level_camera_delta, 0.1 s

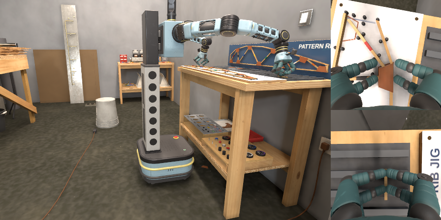R 658 135 1126, 8 94 -33, -97 0 -23, 0, tips 19 -6 109, 19 7 110, -19 6 110, -19 -7 109. L 318 125 1914, -16 92 37, 91 0 40, 30, tips 19 24 109, 19 -22 109, -19 -23 109, -19 23 109. Base. Camera 998, 0 28 96, 100 0 0

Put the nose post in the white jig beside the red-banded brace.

R500500499t500501499i500497498m500498498r500503498 L503489502500503500503t500501500i500498500m500498500r500502500 B500500500
